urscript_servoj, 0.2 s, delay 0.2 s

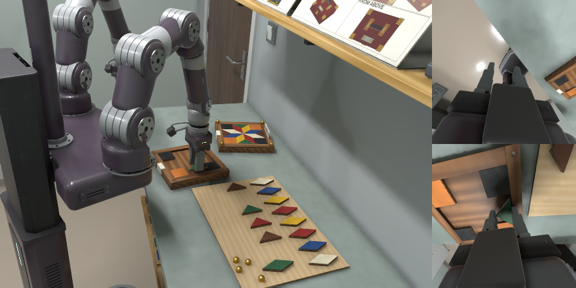R joints -23 20 43 98 0 18 33, 365 -61 54, 0 0 -100, -19 -98 0, 34. L joints 35 16 16 119 1 28 -18, 325 370 159, 1 0 -100, 30 -95 1, 42. Torso joints 773. Base. Camera -314 -972 756, 56 67 -48, 79 -61 6
servoj([-0.3936, 0.3526, 0.7566, 1.7184, 0.0063, 0.3135, 0.5755]) # right
rq_move(163) # right
servoj([0.6062, 0.2767, 0.2878, 2.0784, 0.0188, 0.4883, -0.3204]) # left
rq_move(141) # left
set_torso([0.773])
set_base([0.000, 0.000, 0.0000])

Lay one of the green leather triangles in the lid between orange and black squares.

servoj([-0.3884, 0.3700, 0.7663, 1.7103, 0.0063, 0.2948, 0.5701]) # right
rq_move(176) # right
